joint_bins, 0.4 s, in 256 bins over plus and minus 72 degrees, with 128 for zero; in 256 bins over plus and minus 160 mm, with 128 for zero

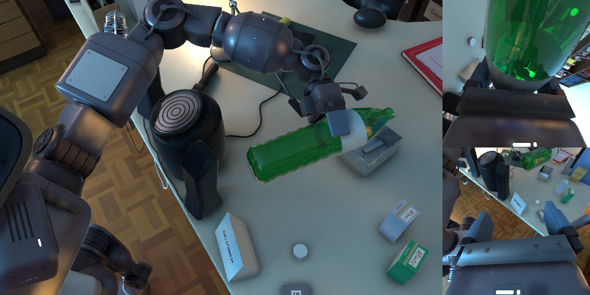R joints 93 43 8 143 -85 83 1, 533 -72 350, 8 95 -30, 97 -1 23, 94. L joints -11 108 48 86 -2 56 6, 762 431 235, 40 -86 -32, 22 -25 94, 78. Torso joints 26. Camera 714 -82 946, -21 51 -83, 96 26 -8

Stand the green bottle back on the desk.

128 128 128 128 128 128 128 255 131 131 127 133 128 118 92 202 128
